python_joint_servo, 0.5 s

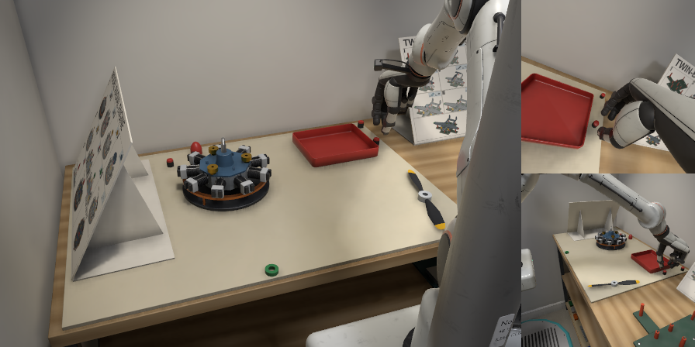R joints 27 39 81 24 28 -42, 771 -277 78, 6 8 -99, 97 -25 4, 27, tips 22 42 177, 33 90 178, 9 90 178, -14 57 94, -30 55 85. Torso joints 508. Base. Camera -247 370 628, 82 -24 -52, -29 -96 -2
arm.servo_j([0.471, 0.687, 1.418, 0.412, 0.495, -0.736])
arm.gripper.move(0.027)
arm.move_thumb(0.022, 0.042, 0.177)
arm.move_index(0.033, 0.090, 0.178)
arm.move_middle(0.009, 0.090, 0.178)
arm.move_ring(-0.014, 0.057, 0.094)
arm.move_little(-0.030, 0.055, 0.085)
torso.move(0.508)
base.move(0.000, 0.000, 0.000)

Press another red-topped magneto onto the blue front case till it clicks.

arm.servo_j([0.450, 0.745, 1.423, 0.486, 0.421, -0.764])
arm.gripper.move(0.026)
arm.move_thumb(0.021, 0.042, 0.177)
arm.move_little(-0.029, 0.055, 0.085)
